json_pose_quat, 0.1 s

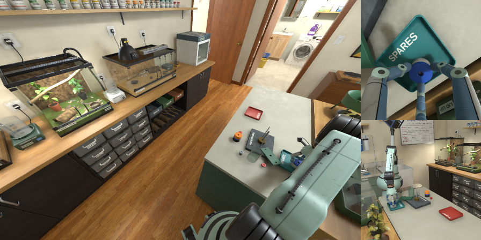R 76 -633 40, 1 1 -100, -72 -69 -1, 45, tips 0 -31 146, 26 15 146, -26 15 146. Base. Camera 47 177 739, 66 -29 -69, -41 -91 0
{"arm": {"position": [0.076, -0.633, 0.040], "rotation": [0.006, -0.920, 0.391, -0.002], "gripper": 0.045, "thumb": [0.000, -0.031, 0.146], "index": [0.026, 0.015, 0.146], "middle": [-0.026, 0.015, 0.146]}, "base": [0.000, 0.000, 0.000]}

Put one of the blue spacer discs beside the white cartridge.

{"arm": {"gripper": 0.052, "thumb": [0.000, -0.035, 0.146], "index": [0.030, 0.017, 0.146], "middle": [-0.030, 0.017, 0.146]}}
